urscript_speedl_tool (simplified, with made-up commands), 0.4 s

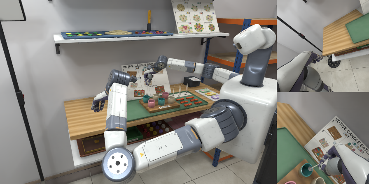R 78 499 1342, -4 100 6, -65 -7 75, 0, tips 15 41 124, 16 55 125, 7 43 71, -10 40 63, -21 39 58. L -138 440 779, 0 100 0, 73 0 -68, 96, tips 15 12 123, 21 -106 124, 4 -106 125, -12 -107 122, -28 -104 102. Base. Camera 675, 1 39 92, 100 -2 0

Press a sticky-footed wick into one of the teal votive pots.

right: speedl(in_tool([0.009, 0.000, 0.022, 0.00, 0.00, 0.00]), a=5)
right: rq_move(255)
right: set_thumb([0.000, 0.000, 0.000])
right: set_index([0.000, 0.000, 0.000])
right: set_middle([0.000, 0.000, 0.000])
right: set_ring([0.000, 0.000, 0.000])
right: set_little([0.000, 0.000, 0.000])
left: speedl(in_tool([0.000, 0.000, 0.000, 0.00, 0.00, 0.00]), a=5)
left: rq_move(0)
left: set_thumb([0.000, 0.000, 0.000])
left: set_index([0.000, 0.000, 0.000])
left: set_middle([0.000, 0.000, 0.000])
left: set_ring([0.000, 0.000, 0.000])
left: set_little([0.000, 0.000, 0.000])
set_base([0.000, 0.000, 0.000])
